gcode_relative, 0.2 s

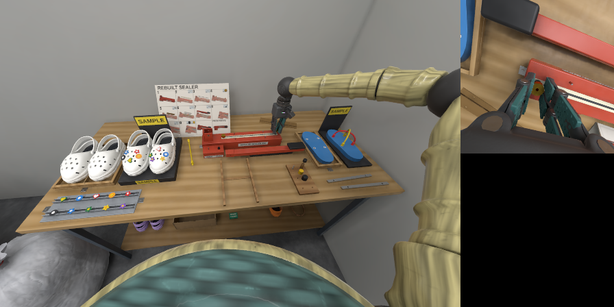R 856 -201 95, 0 0 -100, -23 97 0, 20. Base. Camera 131 5 609, 70 5 -71, 7 -100 0

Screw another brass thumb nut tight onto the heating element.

G91 G1 X-0.7 Y0.1 Z-3.9 A0.0 B0.0 C0.0 S16.2
